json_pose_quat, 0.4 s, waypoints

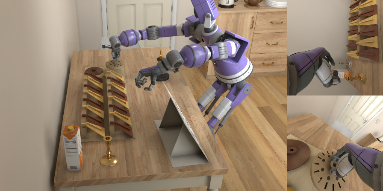R 584 -481 92, 0 0 -100, -41 -91 0, 24, tips 16 27 124, 24 66 125, 7 66 125, -10 40 62. L 752 395 333, 56 30 -78, -56 83 -8, 9, tips 17 -29 107, 18 -64 107, 6 -43 75, -10 -40 66. Base. Camera 1340 1729 1147, -35 -79 -50, -91 41 1
{"right": {"position": [0.584, -0.481, 0.092], "rotation": [0.001, -0.978, 0.210, -0.001], "gripper": 0.024, "thumb": [0.016, 0.027, 0.124], "index": [0.024, 0.066, 0.125], "middle": [0.007, 0.066, 0.125], "ring": [-0.010, 0.040, 0.062]}, "left": {"position": [0.752, 0.395, 0.333], "rotation": [0.329, -0.290, 0.897, 0.059], "gripper": 0.009, "thumb": [0.017, -0.029, 0.107], "index": [0.018, -0.064, 0.107], "middle": [0.006, -0.043, 0.075], "ring": [-0.010, -0.040, 0.066]}, "base": [0.000, 0.000, 0.000]}

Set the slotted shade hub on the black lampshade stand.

{"right": {"position": [0.561, -0.421, 0.154], "rotation": [0.001, -0.934, 0.357, 0.000], "gripper": 0.009, "thumb": [0.017, 0.040, 0.121], "index": [0.023, 0.060, 0.124], "middle": [0.006, 0.059, 0.123], "ring": [-0.010, 0.041, 0.057]}, "left": {"rotation": [0.332, -0.287, 0.897, 0.055], "gripper": 0.010, "thumb": [0.017, -0.029, 0.106], "index": [0.017, -0.064, 0.108], "middle": [0.006, -0.044, 0.075]}}
